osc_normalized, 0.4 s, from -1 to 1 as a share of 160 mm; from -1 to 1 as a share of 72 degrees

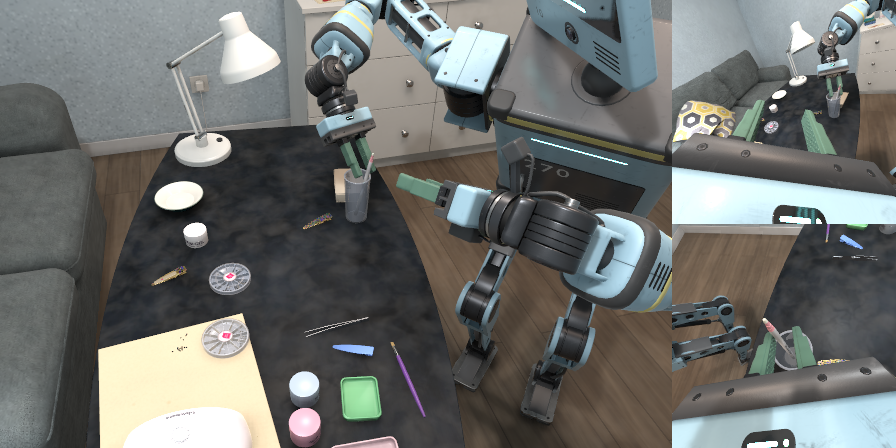R 310 -380 131, 32 63 -71, 91 -41 5, 24. L 557 -164 323, -29 -94 -17, -79 34 -51, 53. Camera 1162 55 776, -66 -39 -64, -51 86 0

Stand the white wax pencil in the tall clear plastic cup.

[-0.053, -0.114, 0.110, 0.000, 0.000, 0.000, 0.56, 0.000, 0.000, 0.000, 0.000, 0.000, 0.000, 0.03]
